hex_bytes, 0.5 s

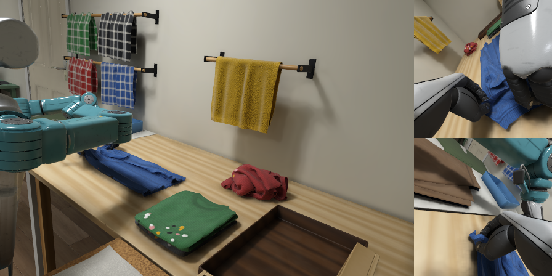R -483 439 1130, 0 100 0, -5 0 100, 2, tips 16 42 122, 20 59 124, 4 60 124. L -399 436 1219, 7 100 -3, -94 8 32, 0, tips 17 -44 121, 21 -58 124, 4 -57 123. Base. Camera 462, 2 28 96, 100 -8 0

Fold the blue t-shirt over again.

7C67C4642800800800FF280080080080080080080080080080B78765C8287F77FFFFF800800800800800800800800800800800800
